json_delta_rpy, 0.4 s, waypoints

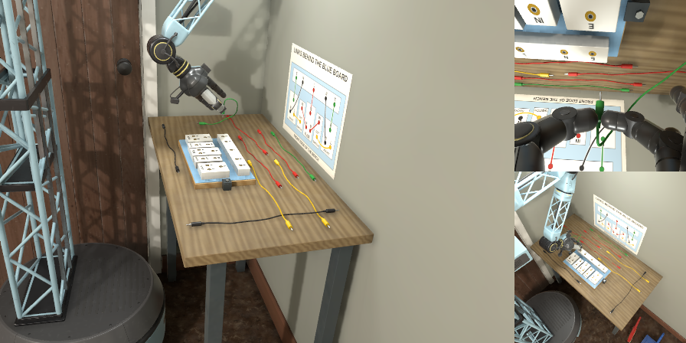R 513 59 143, 72 4 -69, -6 100 -1, 3, tips 0 -15 159, 30 94 176, 0 11 160, -30 99 175. Camera 265 -1342 616, 24 86 -44, 97 -23 8

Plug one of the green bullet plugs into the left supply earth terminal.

{"arm": {"position": {"x": 5.0, "y": -18.4, "z": -49.3}, "rotation": {"roll": -0.2, "pitch": -2.6, "yaw": -3.7}, "grip": 0.00, "thumb": {"thumb_x": 0.0, "thumb_y": 15.8, "thumb_z": -11.1}, "middle": {"middle_x": 0.0, "middle_y": -22.9, "middle_z": -15.1}, "ring": {"ring_x": 0.0, "ring_y": 0.7, "ring_z": -0.4}}}
